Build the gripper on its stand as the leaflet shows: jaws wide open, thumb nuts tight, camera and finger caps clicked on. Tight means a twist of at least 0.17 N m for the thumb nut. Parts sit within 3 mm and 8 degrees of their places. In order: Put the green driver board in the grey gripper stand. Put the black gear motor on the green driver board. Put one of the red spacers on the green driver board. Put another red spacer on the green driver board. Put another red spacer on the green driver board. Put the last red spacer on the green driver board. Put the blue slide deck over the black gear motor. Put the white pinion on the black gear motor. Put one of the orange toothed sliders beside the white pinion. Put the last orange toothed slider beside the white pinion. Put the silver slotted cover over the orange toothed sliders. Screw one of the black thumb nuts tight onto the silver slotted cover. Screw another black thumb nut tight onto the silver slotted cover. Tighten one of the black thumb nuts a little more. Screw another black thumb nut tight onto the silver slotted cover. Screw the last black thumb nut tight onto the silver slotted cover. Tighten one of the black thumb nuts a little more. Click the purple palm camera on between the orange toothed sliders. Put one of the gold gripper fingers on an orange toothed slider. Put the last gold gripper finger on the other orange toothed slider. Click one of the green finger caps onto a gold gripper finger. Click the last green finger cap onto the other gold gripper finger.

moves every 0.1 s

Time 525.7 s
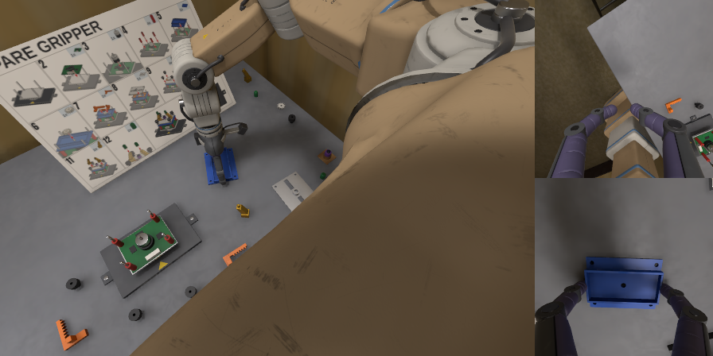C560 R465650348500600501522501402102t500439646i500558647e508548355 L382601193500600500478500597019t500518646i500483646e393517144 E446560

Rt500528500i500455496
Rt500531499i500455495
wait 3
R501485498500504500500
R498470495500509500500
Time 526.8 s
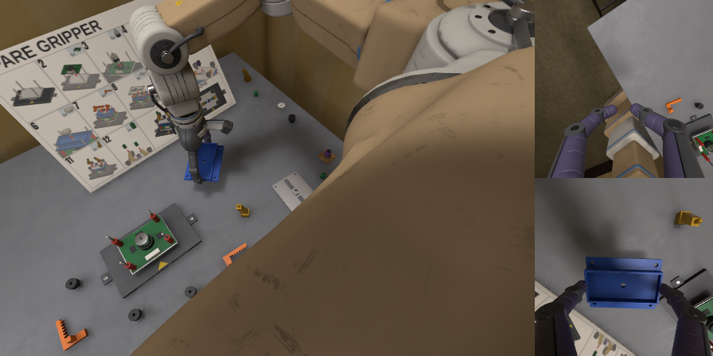C560 R457631337499600501489501401101t500440646i500558647e504539354 L382600193500600500478500597019t500518646i500483646e393517144 E446560

R471471458499523499500e461478476
R470474458500523500500e461472471
R469478456500524500500e461477465
R469484455500524500500e463486462
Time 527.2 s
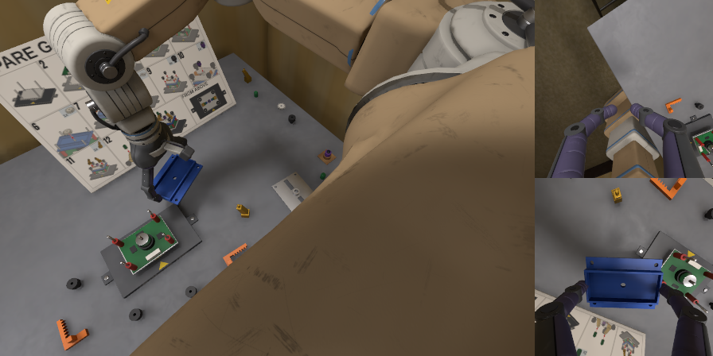C560 R444622319500600501457501410101t500440646i500558647e488530343 L382601194500600500478500597019t500518646i500483646e393518144 E446560

R468491454499523500500e465494459
R467495453499523500500e467502456
R469498456500522501500e471507454
R473501460500520501500
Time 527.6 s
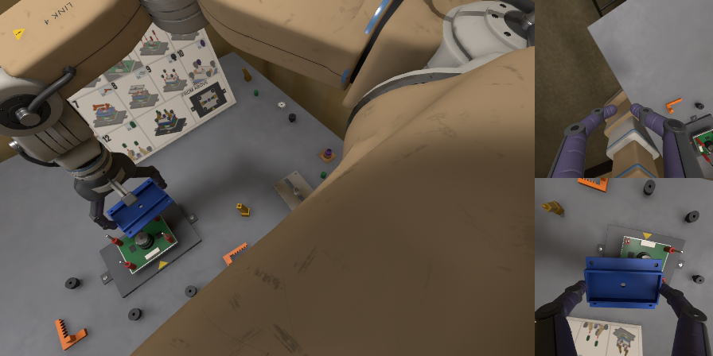C560 R430620301501600501430501428101t500440646i500558647e475529325 L382600194500600500478500597019t500518646i500483646e394518144 E446560

R480504470500515501500
R489508482500509501500
R495505492500504501500
hold
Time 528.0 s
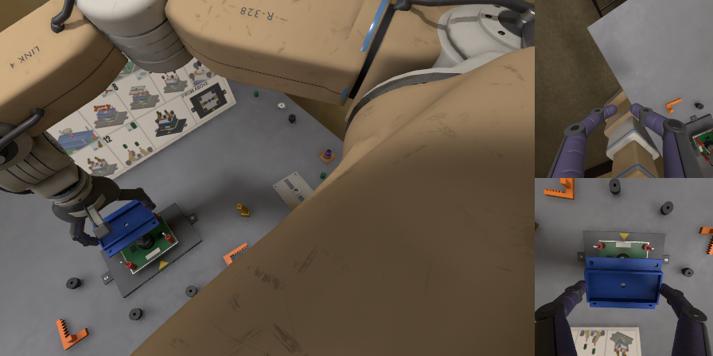C560 R425623294501600501422501437101t500440646i500558647e470532315 L382601194500600500478500597019t500518646i500483646e393517144 E446560

hold
hold
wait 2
R503498501
hold
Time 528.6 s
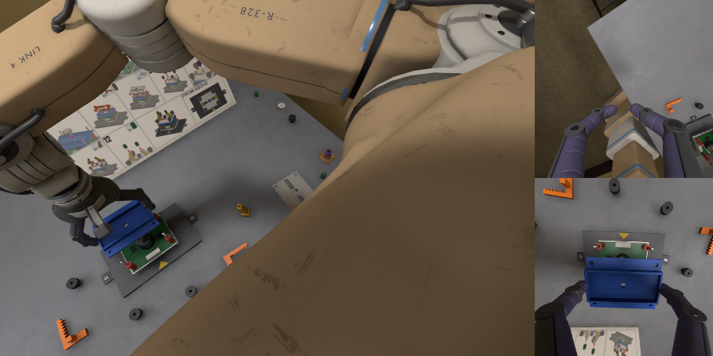C560 R425623294500600501422501437101t500440646i500558647e470532315 L382601194500600500478500597019t500518646i500483646e393517144 E446560

hold
hold
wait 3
R506500496
R510501492
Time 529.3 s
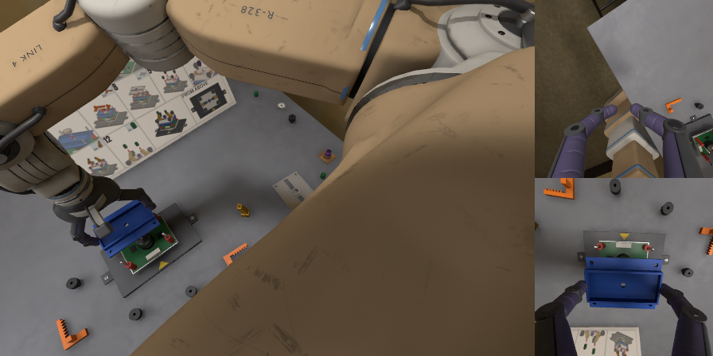C560 R426623293500600501422501437101t500440646i500558647e470532316 L382601194500600500478500597019t500518646i500483646e393517144 E446560

R511503491
R509505493
R505503496
R503500498499500500500
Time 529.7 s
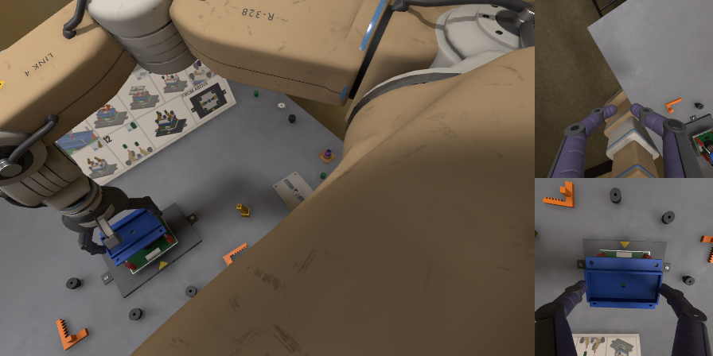C560 R429625291500600501422501437101t500440646i500558647e470534316 L382601194500600500478500597019t500518646i500483646e393517144 E446560

hold
hold
R502499501
R502501501
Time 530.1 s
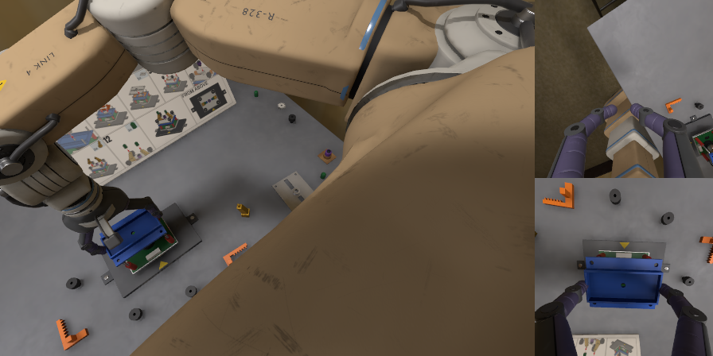C560 R429625290500600500422500437101t500440646i500558647e470534317 L382601194500600500478500597019t500518646i500483646e393517144 E446560

R502503500
R501504500
R501504500
R502504500
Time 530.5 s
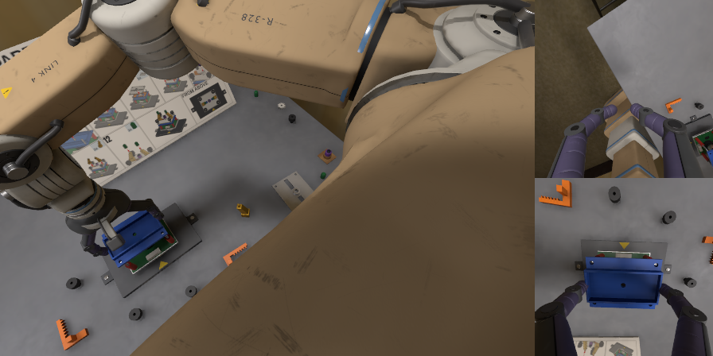C560 R429627290500600500422500437101t500440646i500558647e470535316 L382601194500600500478500597019t500518646i500483646e393517144 E446560

R502503501
R502503501
R502504500
R502504500
